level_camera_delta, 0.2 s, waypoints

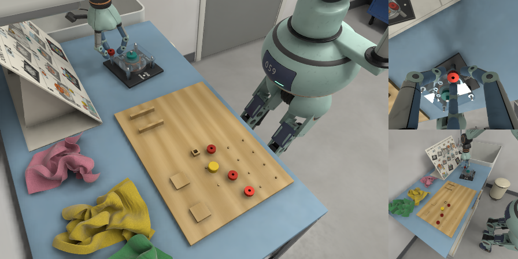R -234 540 760, 1 100 0, 35 0 94, 34, tips 0 -25 147, 22 12 146, -22 13 147. Base. Camera 606, 4 77 64, 100 -6 0

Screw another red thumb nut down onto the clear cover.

R507481492500495500502t500499500i501500500m499500500
